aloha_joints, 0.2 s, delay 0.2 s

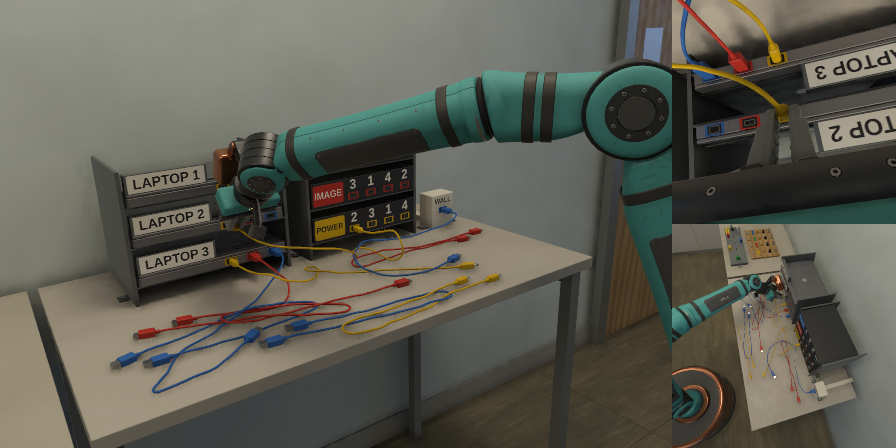R joints -45 16 88 -43 41 60, 760 556 144, 75 11 -65, -15 99 0, 12. Camera -329 789 471, 88 -37 -30, -40 -92 -5
[-0.785, 0.274, 1.539, -0.755, 0.720, 1.056, 0.11]

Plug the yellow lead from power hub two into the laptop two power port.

[-0.770, 0.298, 1.509, -0.725, 0.714, 1.028, 0.00]
